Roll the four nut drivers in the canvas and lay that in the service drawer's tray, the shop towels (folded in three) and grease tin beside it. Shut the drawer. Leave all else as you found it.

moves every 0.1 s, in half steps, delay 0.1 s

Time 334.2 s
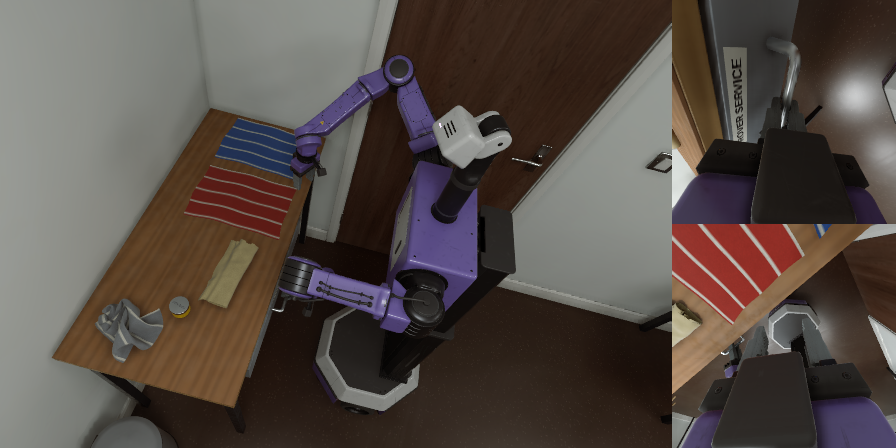C555 R508775480500600500567500574051e573680516 L500837400443581513579558482012e507719359

L531502493
L536502493500502497500
L540502491
L543502490e500508497
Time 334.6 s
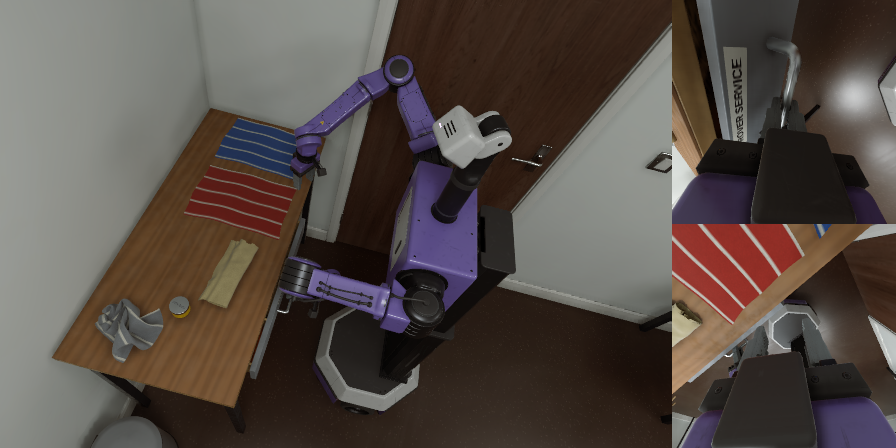C555 R508775480500600500567500574051e573680516 L505837399444582513580558482012e507720360

L543502490498502496500e501512498
L543502490
L543502490498502496500
L543502490497502495500
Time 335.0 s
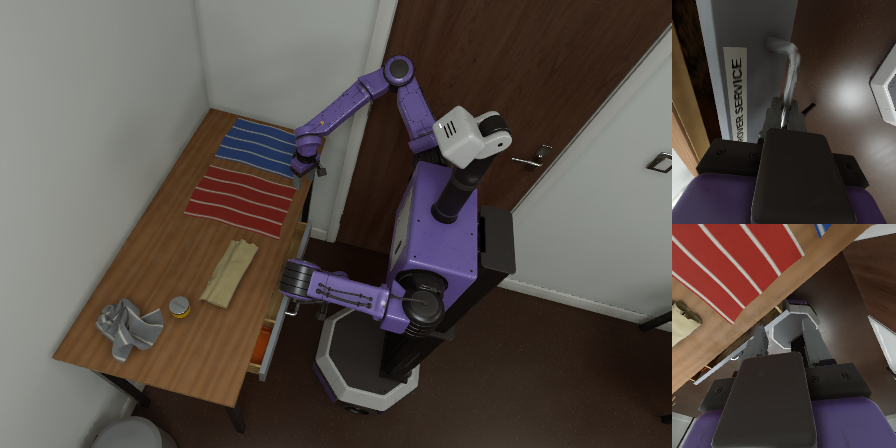C555 R508775480500600500567500574051e573680516 L512837397445582513580557482012e508722359

L543502490498502493500
L543502490496502492500
L544502489496502492500
L544502489496502492500
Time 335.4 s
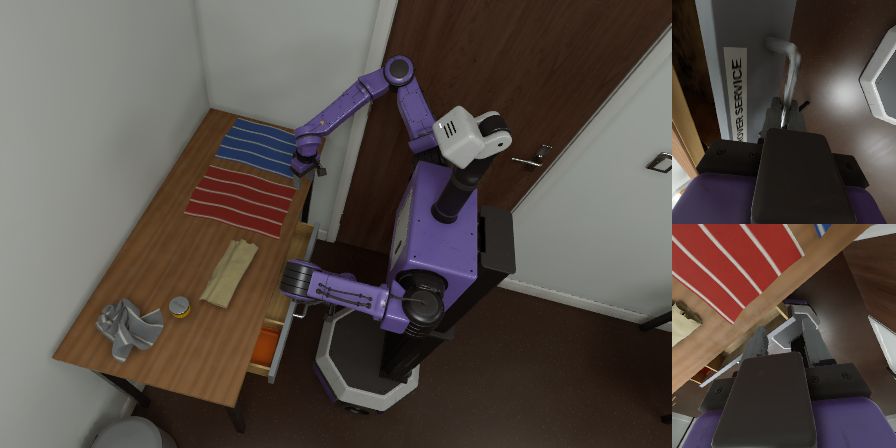C555 R508775480500600500567500574051e573680516 L519837396448584513582554482012e508723360

L544502489496502492500
L544502489495500491500
L544502489496500489500
L547502489494502488500
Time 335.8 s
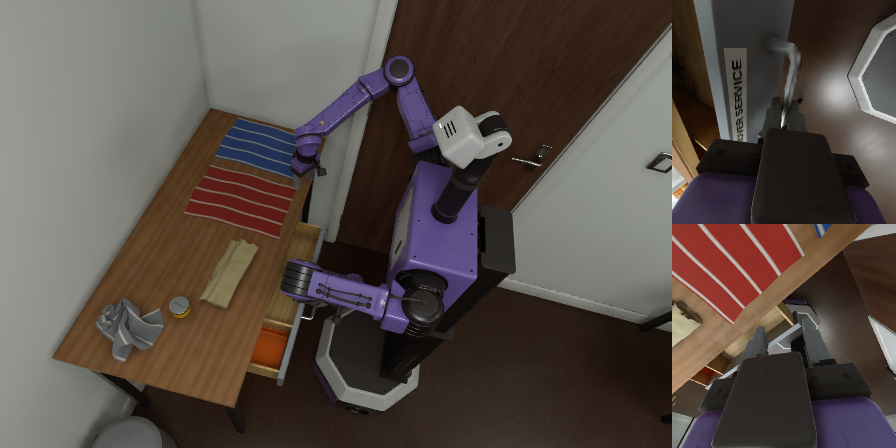C555 R508775480500600500567500574051e573680516 L527837394452587511585550481012e508724360

L547502489494502488500
L547502489495502486500
L544502489495502486500e501508496
L541502489497502488500
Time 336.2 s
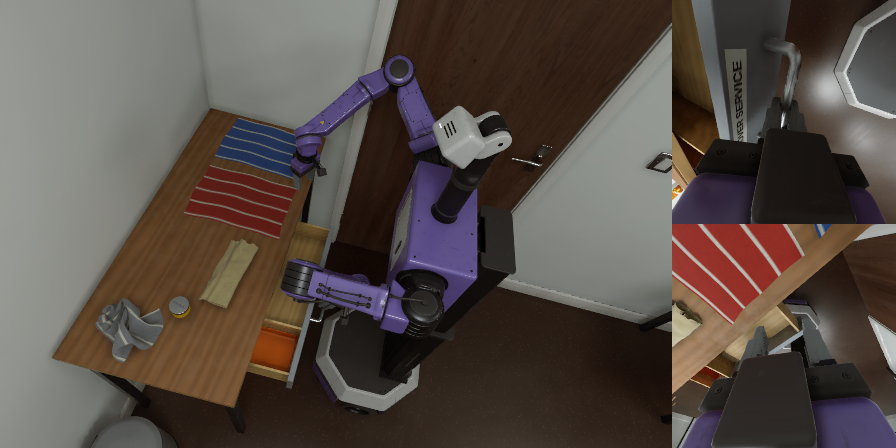C555 R508775480500600500567500574051e573680516 L534837392458590510588543480012e508725361

L537502491496502489500
L532502492496502489500
L526502493
L521502493496502492500
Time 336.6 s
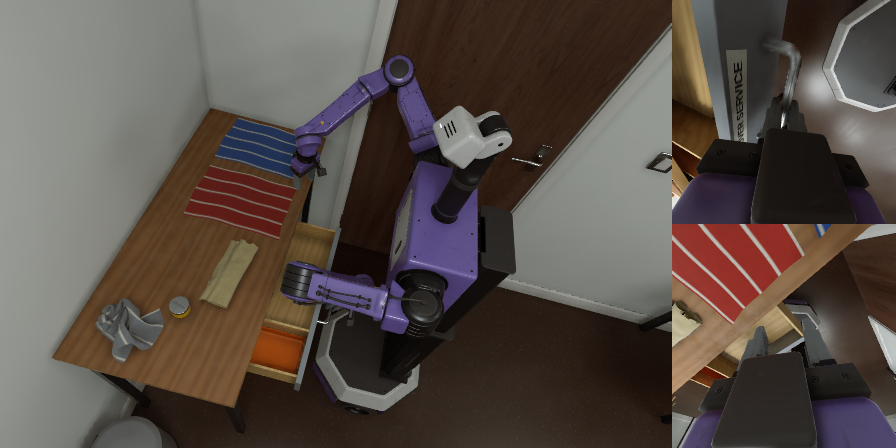C555 R508775480500600500567500574051e573680516 L540837391464593509591537480012e508726360

L517502495
hold
hold
hold
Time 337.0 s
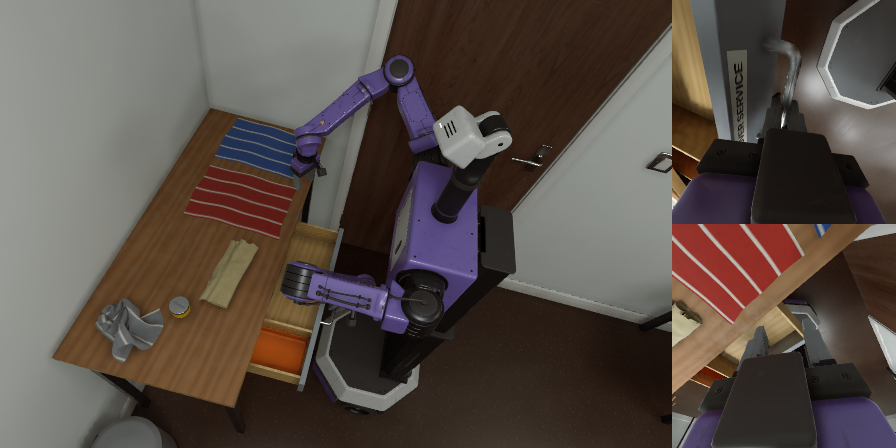C555 R508775480500600500567500574051e573680516 L543838390467594509592535479012e508726360

L504502498
hold
L507502498497502498500
L510502497
L514502495495502496500
L517502495
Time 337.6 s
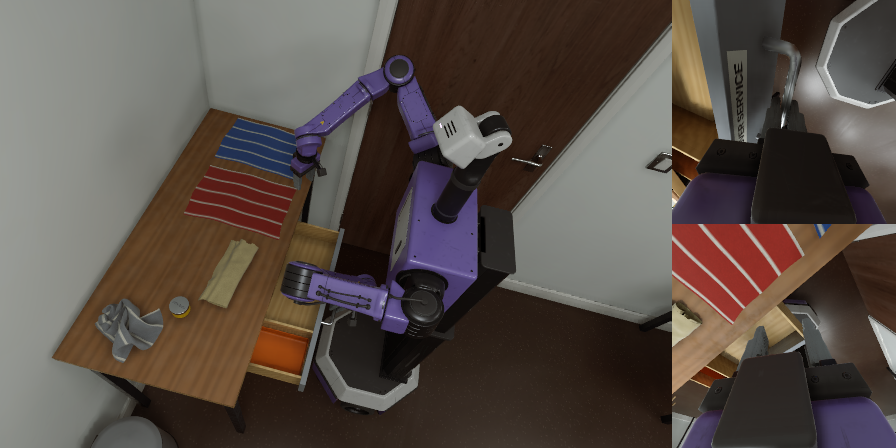C555 R508775480500600500567500574051e573680516 L544838390467594508592534479012e508726360

L517502495498502496500
L517502495498502496500
L517502495
L517502495495502496500
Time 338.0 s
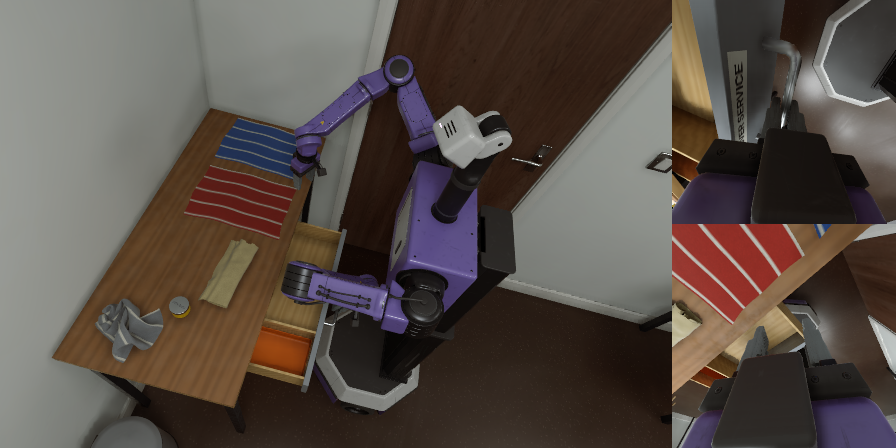C555 R508775480500600500567500574051e573680516 L546838389469595508592532479012e509727360

L517502495497502495500
L517502495
L517502495498502496500
L517502495497502498500
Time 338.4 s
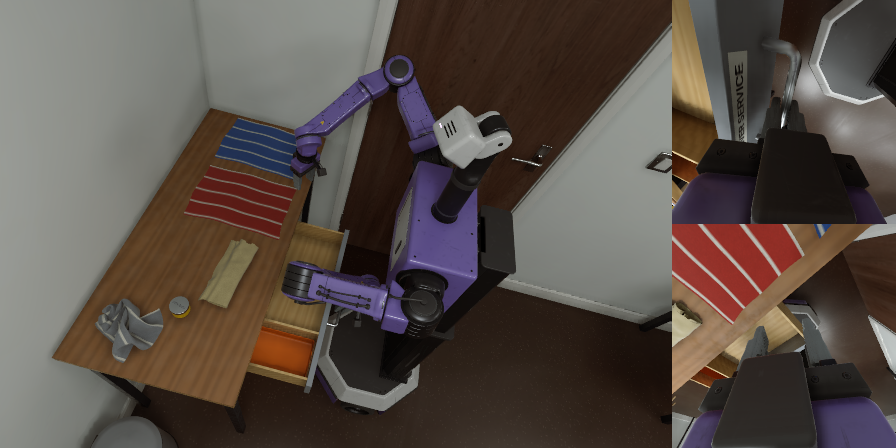C555 R508775480500600500567500574051e573680516 L548838389471595507593530479012e509727361

L517502495497502498500
L517502495495502496500
L517502495497502495500
L517502495
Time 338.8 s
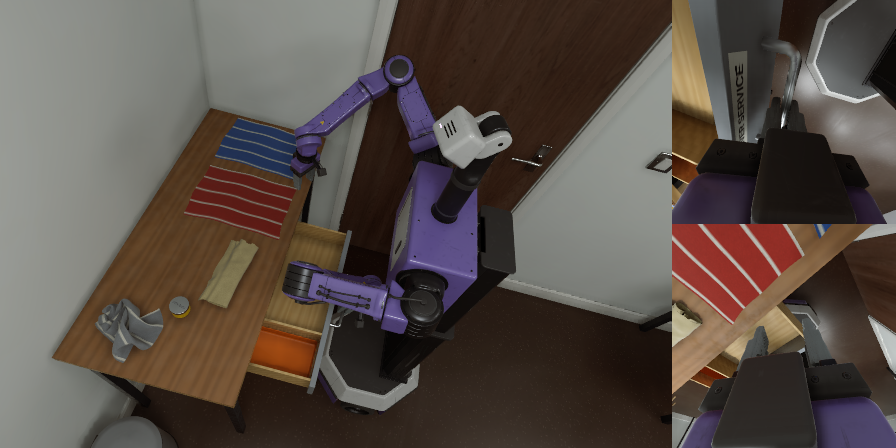C555 R508775480500600500567500574051e573680516 L551838388472596506594529479012e509728361

L517502495
L517502495497502498500
L517502495
L518502496497502495500
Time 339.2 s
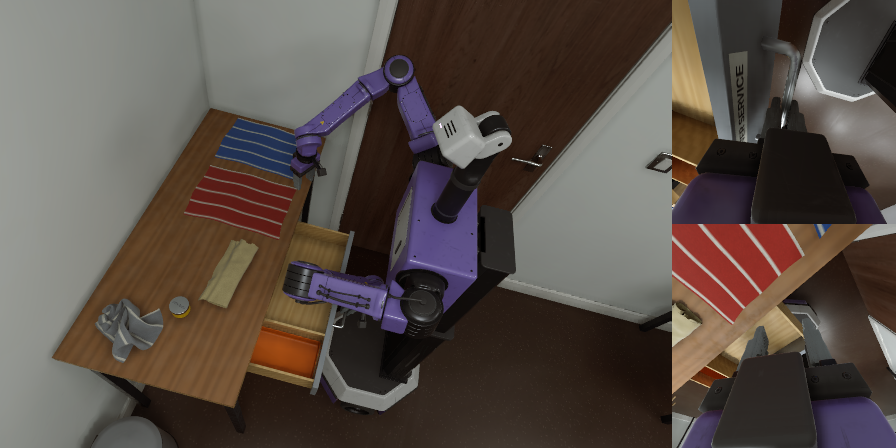C555 R508775480500600500567500574051e573680516 L554838388474596506594527479012e510729362

L518502496
L515502497
L515502497498502496500
L515502497
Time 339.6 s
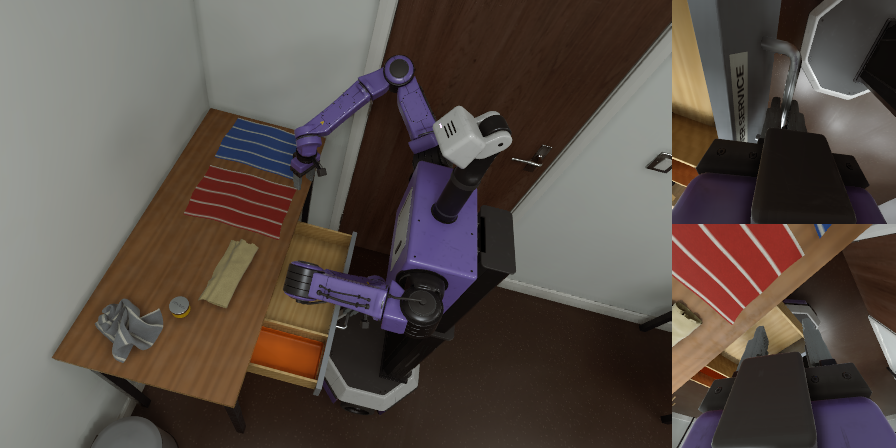C555 R508775480500600500567500574051e573680516 L556838387476597505595525479012e510729362

L518502496498502496500
L518502496
L518502496498502496500
L515502497
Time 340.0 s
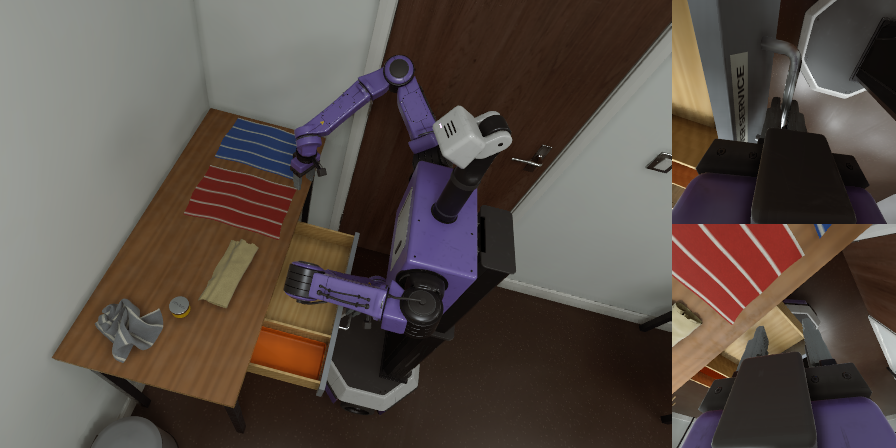C555 R508775480500600500567500574051e573680516 L559838386477597505595523479012e511730363

L515502497498502496500
L515502497497502498500
L518502496497502498500
L518502496497502498500
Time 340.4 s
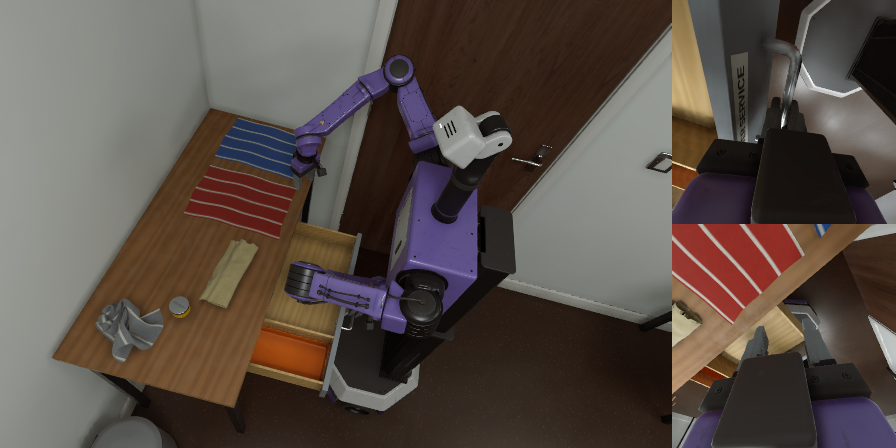C555 R508775480500600500567500574051e573680516 L561838386479598505595522479012e511731363

L518502496498502496500
L515502497498502496500e502510497
L515502497
L515502497498502496500
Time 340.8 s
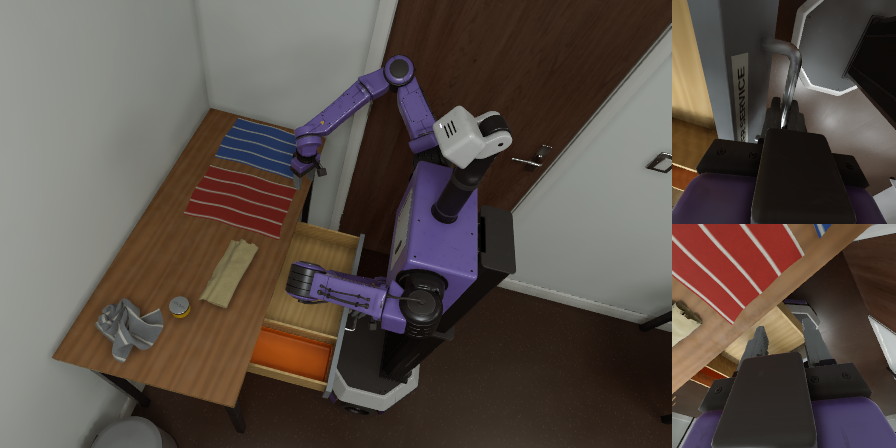C555 R508775480500600500567500574051e573680516 L564838385480598504596520479012e511732363

L518502496
L518502496
L517500498
L515500497498502496500
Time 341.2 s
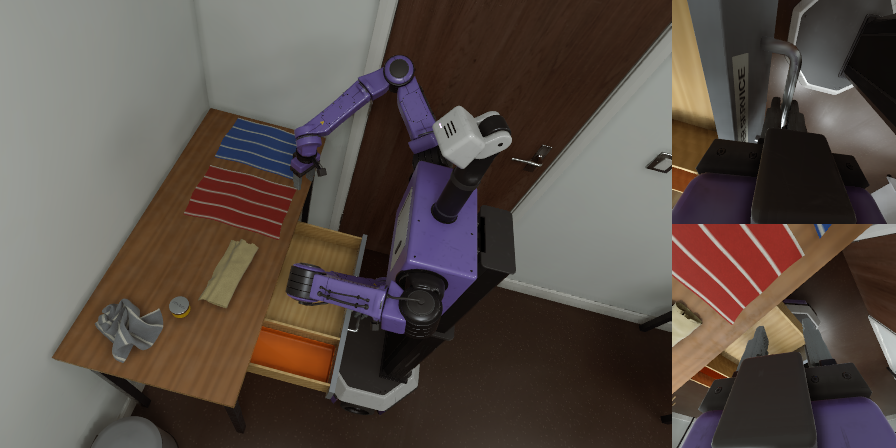C555 R508775480500600500567500574051e573680516 L566838385482598504596518479012e512734363

L515500497
L515500497
L515500497
L518500496497502498500
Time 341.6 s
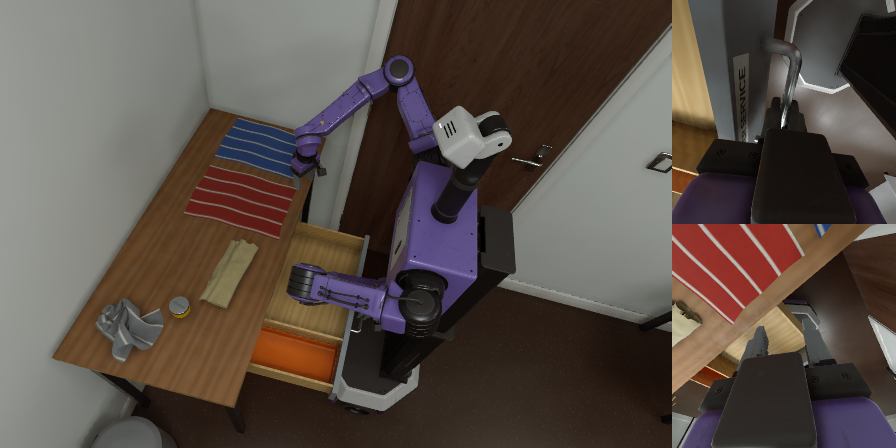C555 R508775480500600500567500574051e573680516 L569838384483599503596517479012e512735364

L518500496498502496500
L518500496
L515500497
L515500497500502497500
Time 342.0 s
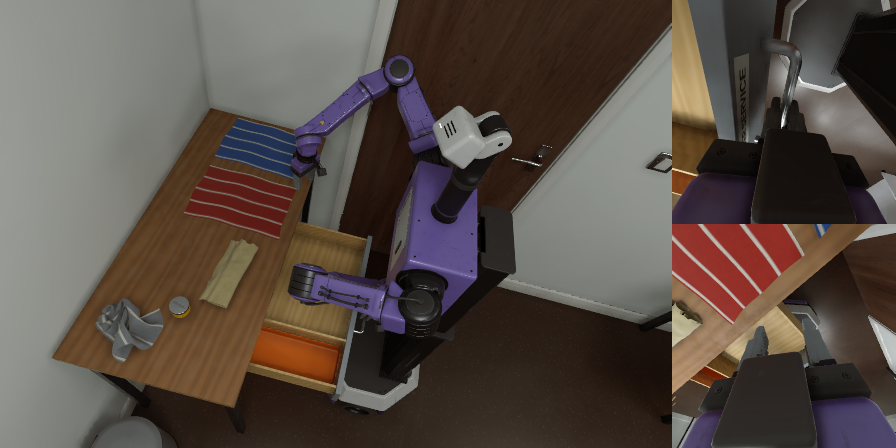C555 R508775480500600500567500574051e573680516 L571838384485599503596516478012e513736364

L515500497498502496500
L518500496
L518500496
L518500496
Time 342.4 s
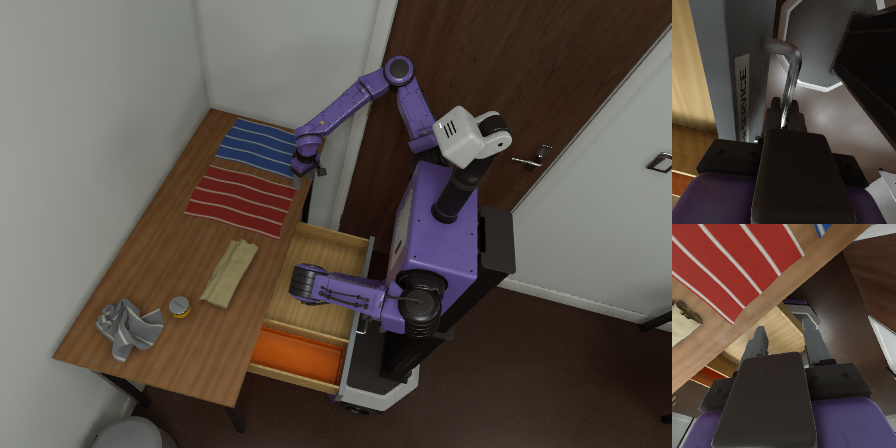C555 R508775480500600500567500574051e573680516 L574838383486599503597514478012e514737365

L517500495498502496500
L517500495
L515500497
L515500497
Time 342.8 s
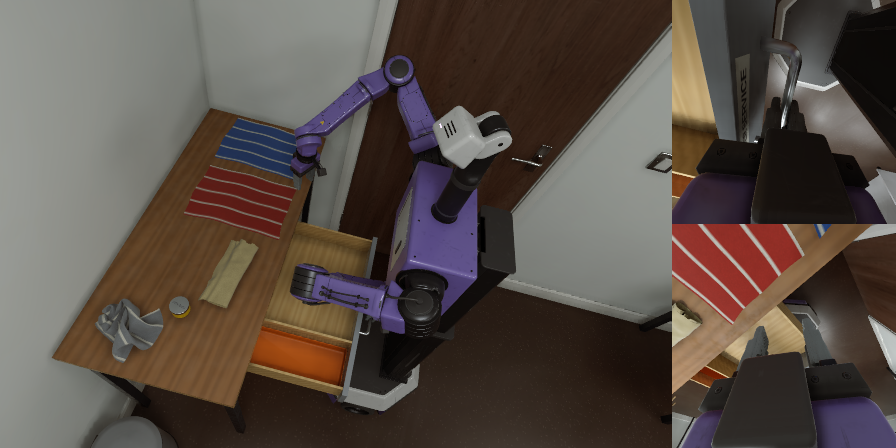C555 R508775480500600500567500574051e573680516 L576838382487599502597513478012e514738365

L517500495498502499500
L518500496
L518500496498502496500
L517500495
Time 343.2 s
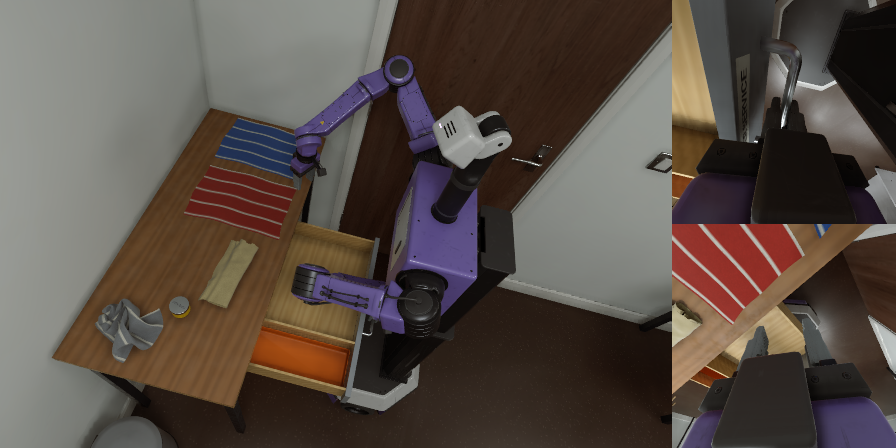C555 R508775480500600500567500574051e573680516 L579838382488599502597512478012e515740366

L515500497
L515500497
L515500497498502499500
L512500497
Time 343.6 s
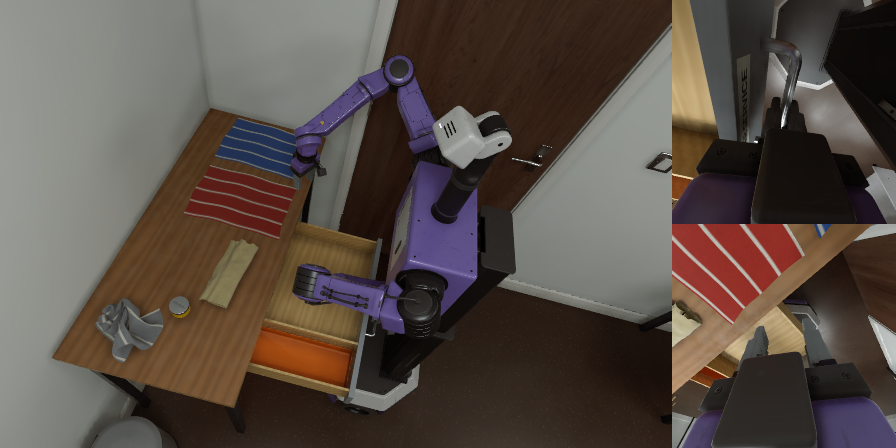C555 R508775480500600500567500574051e573680516 L581838381489599502597511478012e516741367

hold
L504500498498502499500
hold
hold
L500500500500500500500
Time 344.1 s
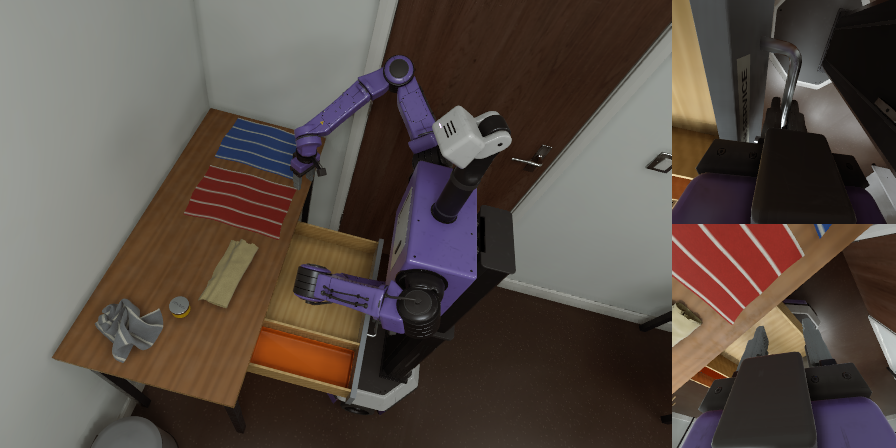C555 R508775480500600500567500574051e573680516 L582838381490599502597511478012e517741367

hold
hold
hold
L500500500500500500516
hold
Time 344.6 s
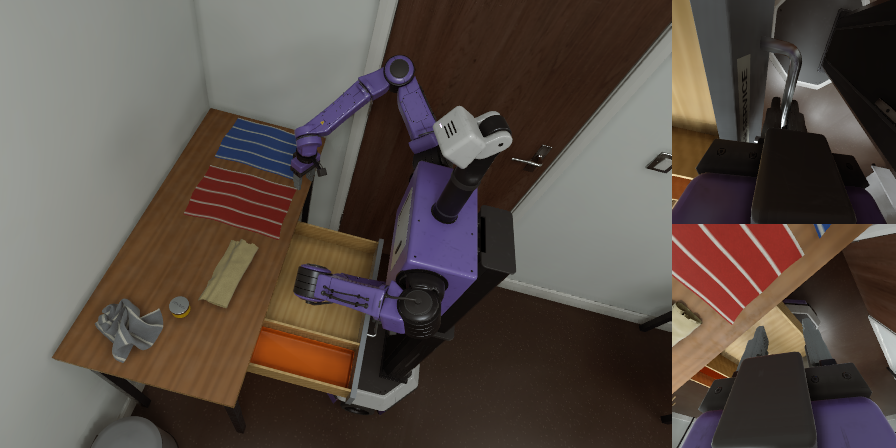C555 R508775480500600500567500574051e573680516 L582838381490599502597511478012e517741367

hold
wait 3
L503494500498502499500
L506488499498502496500
L508476499498502493500
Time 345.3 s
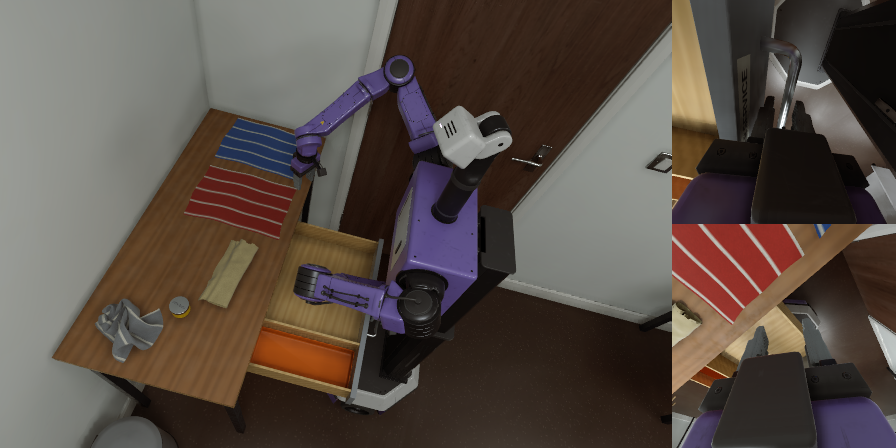C555 R508775480500600500567500574051e573680516 L583838381490599502597510478028e517741367

L507466501499502489497
L506456502498502486500
L508456503496500479497
L511458506494500472496
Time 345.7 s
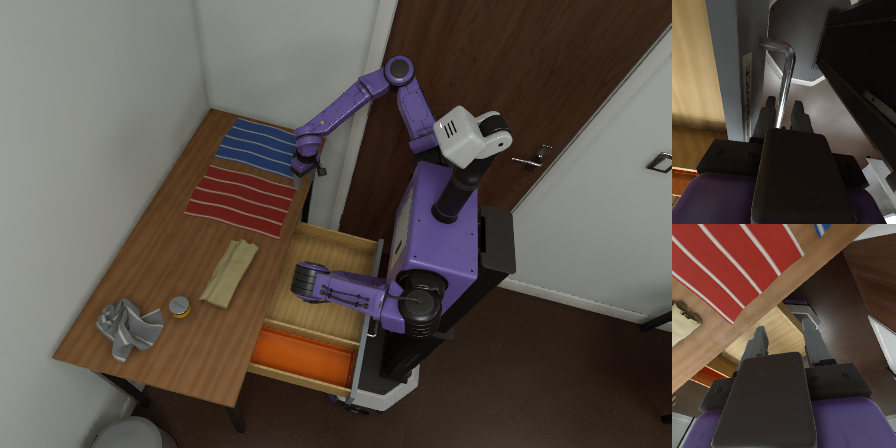C555 R508775480500600500567500574051e573680516 L584832381496600500597504477025e514737366

L511460509492500465497
L510458513490500461500e470452454
L509456515489500456500
L501452518489500456500
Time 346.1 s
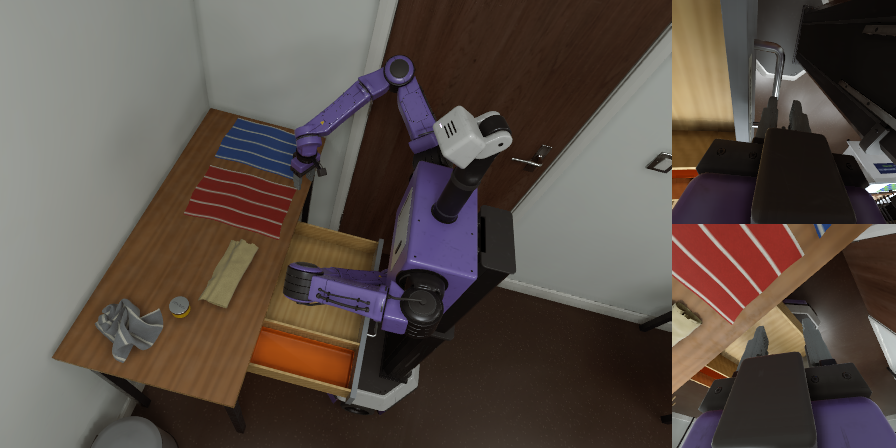C555 R508775480500600500567500574051e573680516 L586824382515599495596484477020e509728360

L491452521490500457500
L474458523495498471500e484460452
R500500500 L457468520498498486507e487466455
L435478518e492468461
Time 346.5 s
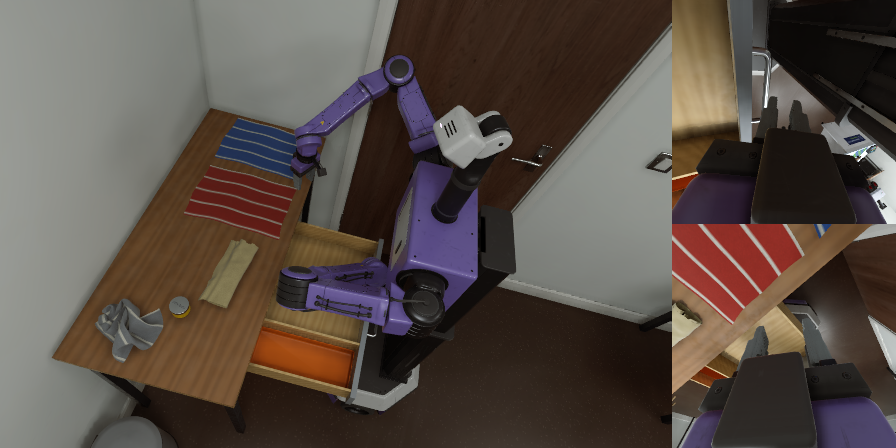C555 R508775480500600500567500574051e573680516 L585816386539591490589459479020e505719352

L418486517500500503509e494466462
L403488523501500508500e494466462
L395490524503500510508e497466462
L395488524501500511500e499472469
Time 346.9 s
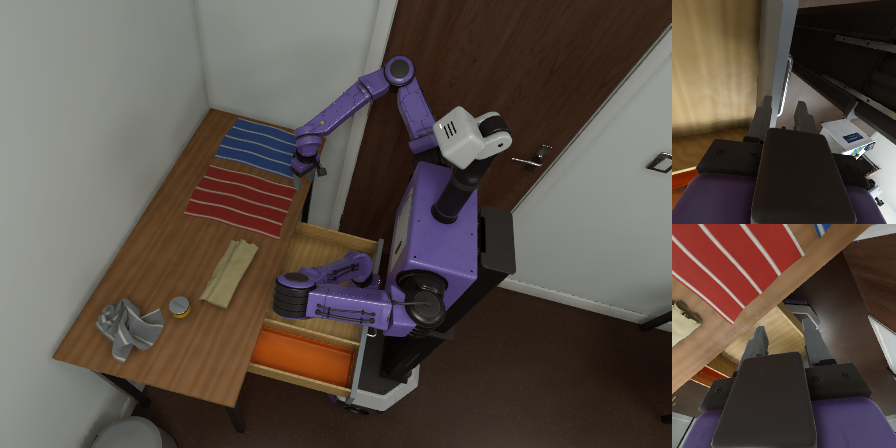C555 R508775480500600500567500574051e573680516 L571812390539592490589460479034e504713344

L397486524501500511512e499474472
L400484521503502512500
L402480518505502514514
L405478514505502517500e503468480
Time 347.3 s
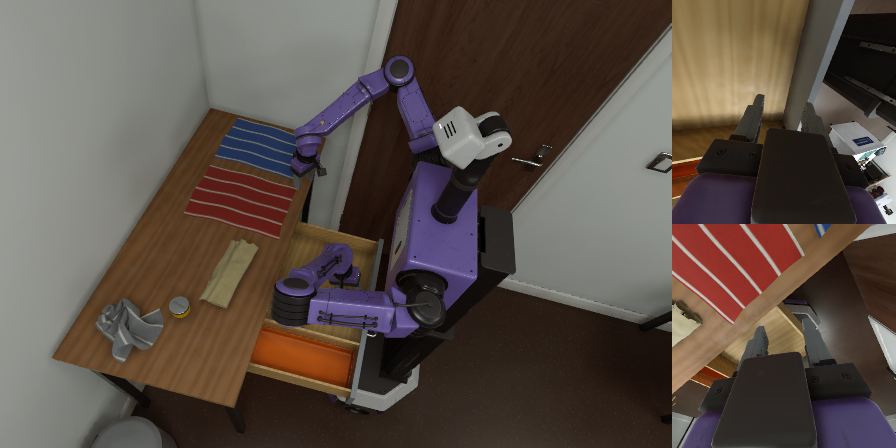C555 R508775480500600500567500574051e573680516 L552810394533594492592466478054e504708338

L405474512504504518513e503468477
L404474509505504519500e504474478
L404474509505504519510e504474478
L404478509505504519500e505480481
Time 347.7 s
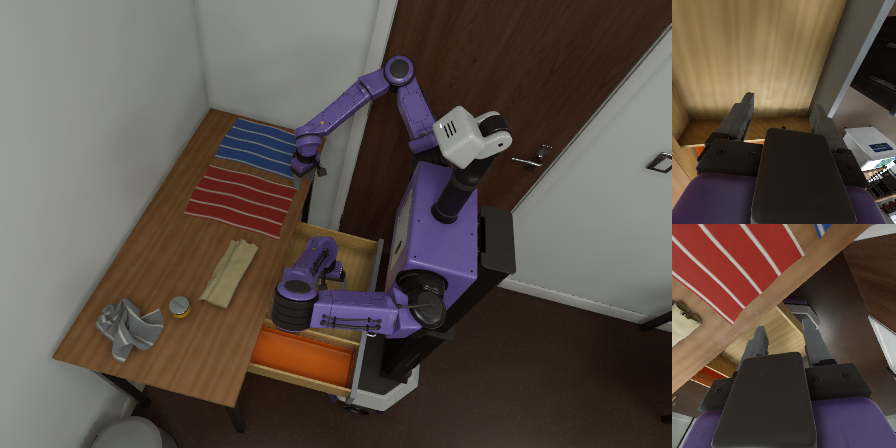C555 R508775480500600500567500574051e573680516 L534805396523597494594477475081e504702334

L403480510505504517503e504486485
L403486510503504515500e501496488
L405490512503502512500
L406496513503502510500
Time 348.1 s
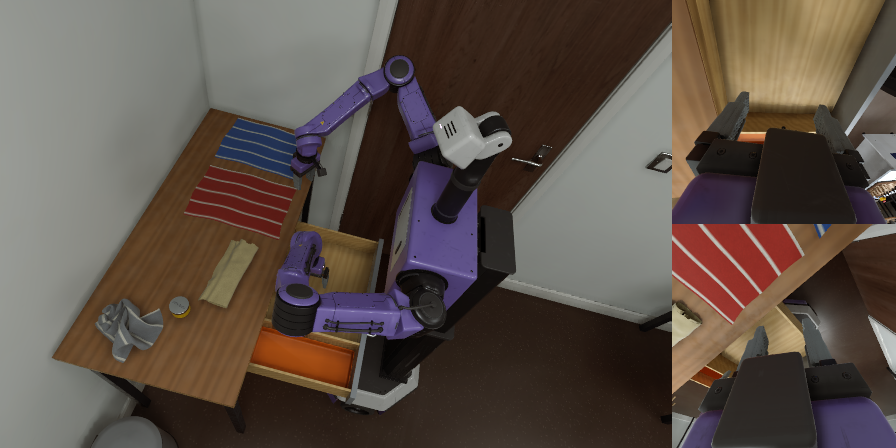C555 R508775480500600500567500574051e573680516 L517801398512599497595487473094e505700331

L405498514502502507500
L406500516502502507500e497516510
L406502516502502507500e496520515
L406502516502502507500e496522515
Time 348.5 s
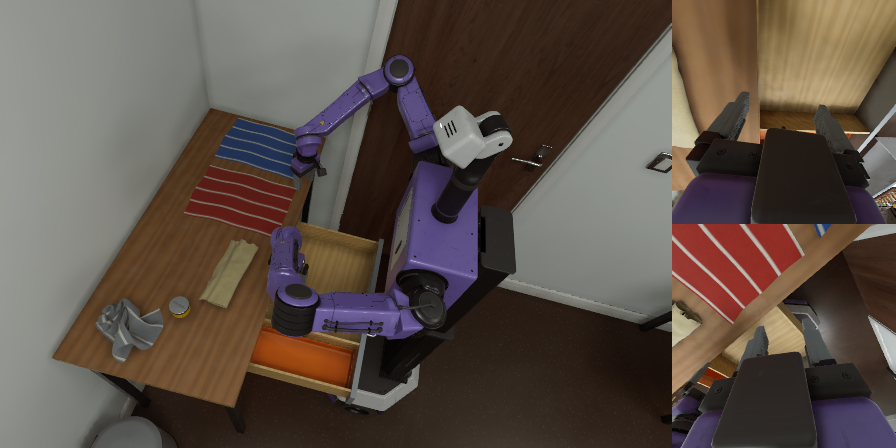C555 R508775480500600500567500574051e573680516 L499801401507600498595492471094e504701331

L405500514502502507500e495526519
L406500516501502506500e496528525
L406500516501502506500
L407500518501502506500
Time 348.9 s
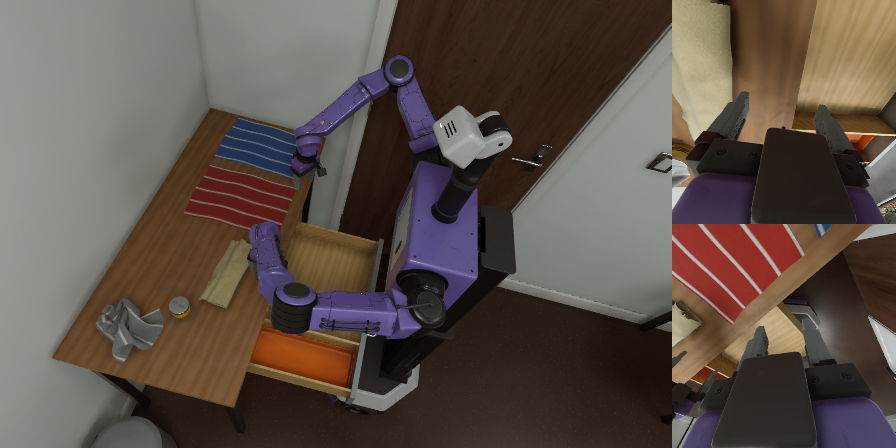C555 R508775480500600500567500574051e573680516 L482801403504600499595496470094e504706335

L408500517
L416500516502500504500
L425502515
L439502513
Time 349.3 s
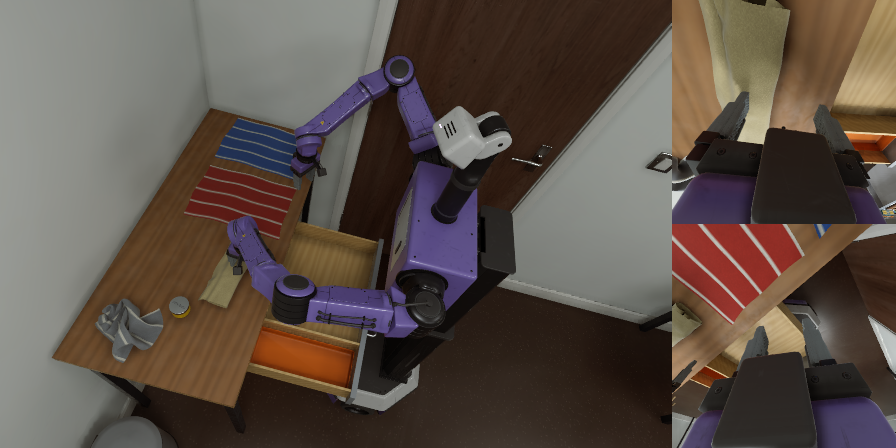C555 R508775480500600500567500574051e573680516 L466801406502600499595497469094e504710342

L453502511
L468500508e503524522
L479500504
L489500501
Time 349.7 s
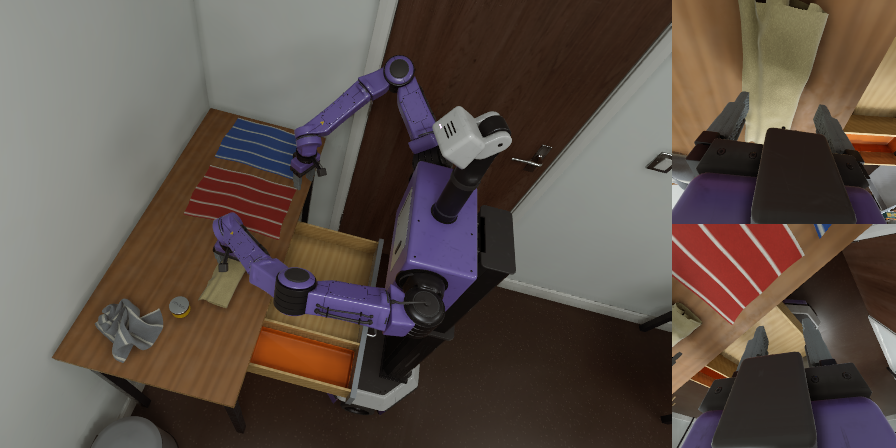C555 R508775480500600500567500574051e573680516 L456801408502600499595498469094e504715348

hold
hold
hold
L501506496500500503497
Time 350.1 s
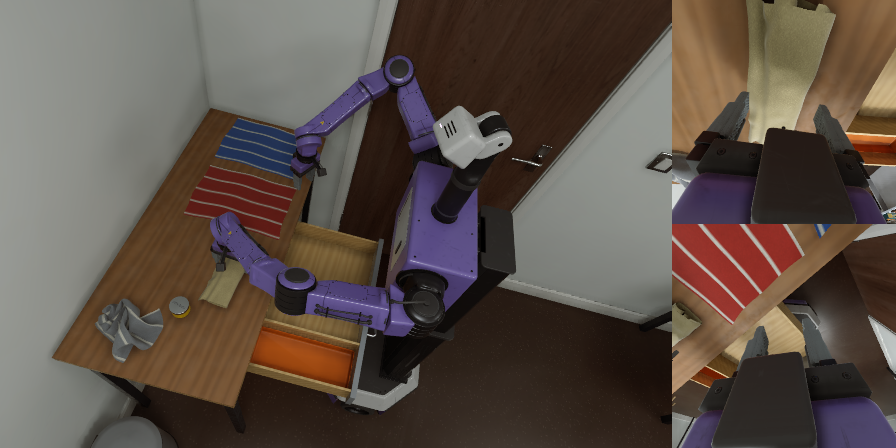C555 R508775480500600500567500574051e573680516 L455802409501600499595499469094e505716349

L501514493
L500520490500500503497
L501518493
L501512496502500501497
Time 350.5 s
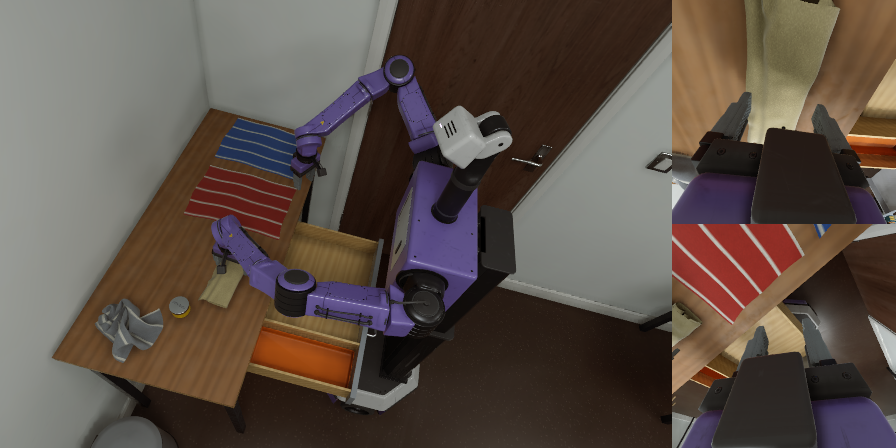C555 R508775480500600500567500574051e573680516 L455804407500600500595500469088e504717348

L501506498
L501502498500500500500
hold
hold
hold
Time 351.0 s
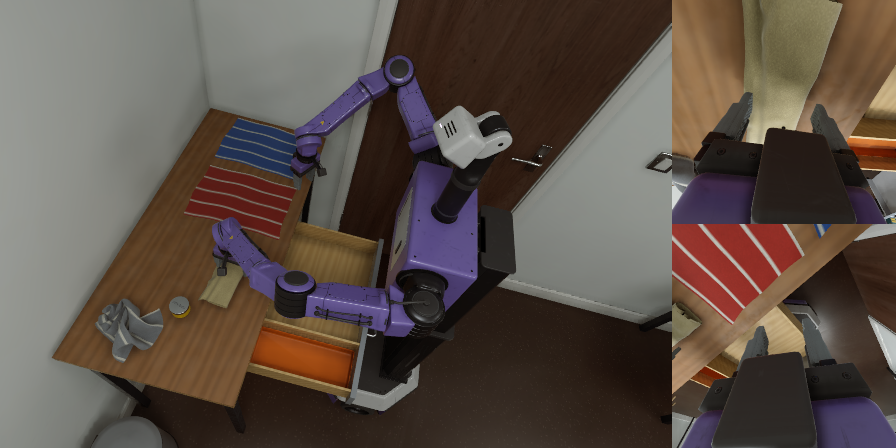C555 R508775480500600500567500574051e573680516 L455805407500600500595500469085e504717347

L500504500
L500510500
L500514500
L500514500
L498512499
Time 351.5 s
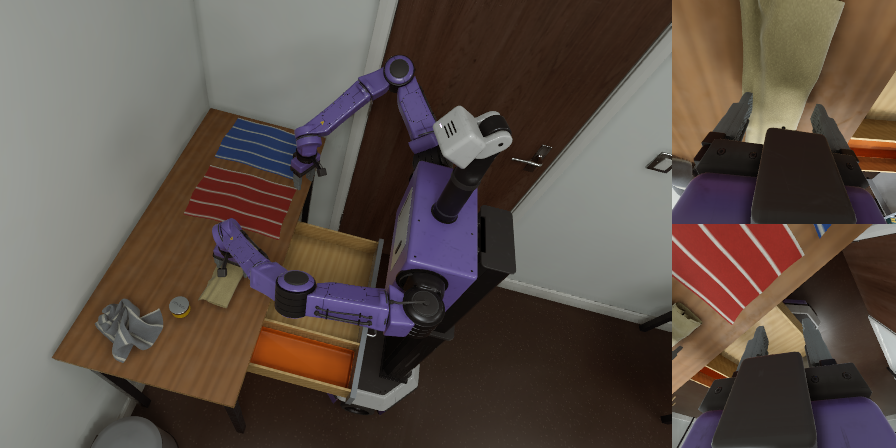C555 R508775480500600500567500574051e573680516 L455807407500600500595500469085e504718348

L498512499500498500500
L500514500
L500514500
L500514500
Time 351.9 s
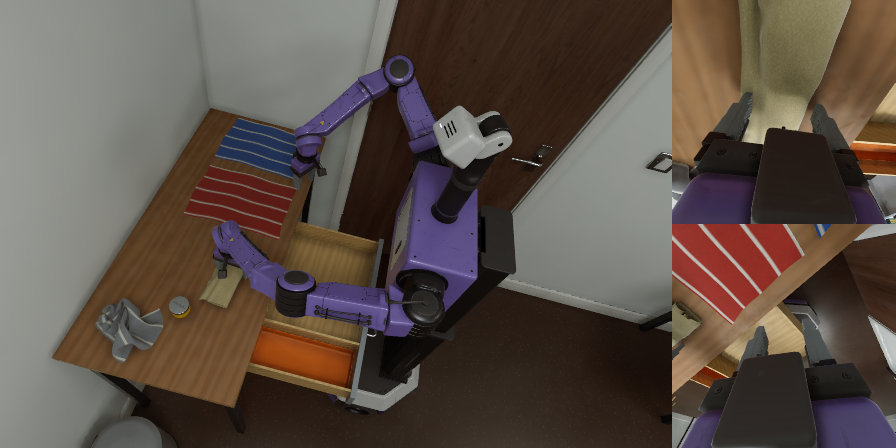C555 R508775480500600500567500574051e573680516 L455809407500600500595500470085e505720349

L500514500
L500512500
hold
hold
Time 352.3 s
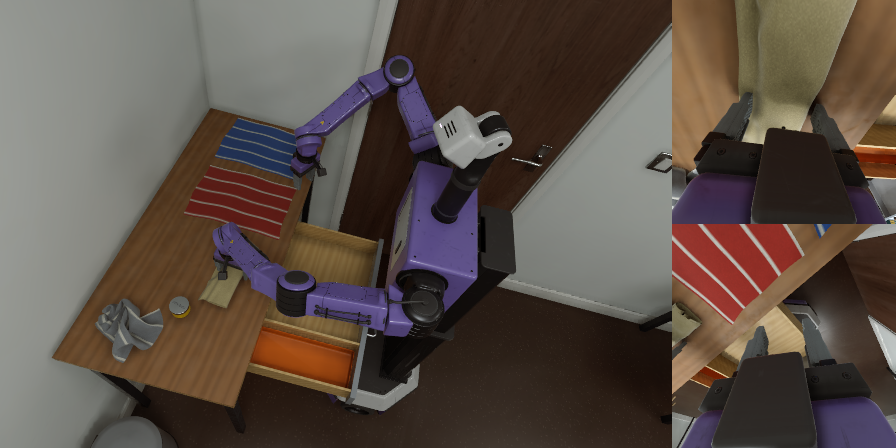C555 R508775480500600500567500574051e573680516 L455812407500600500595500470085e505721350

hold
L500500500500500500496
hold
L501500498500500500497
hold
